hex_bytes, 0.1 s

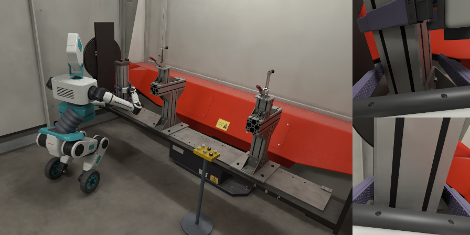R -492 823 2544, -61 1 79, 79 0 61, 128. L -475 917 2492, 30 3 95, 95 0 -30, 128. Base. Camera 1043, 3 41 91, 100 -7 0

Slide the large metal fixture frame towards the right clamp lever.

8077C481C87980B7F600080B7F58356B68067FF000800800800
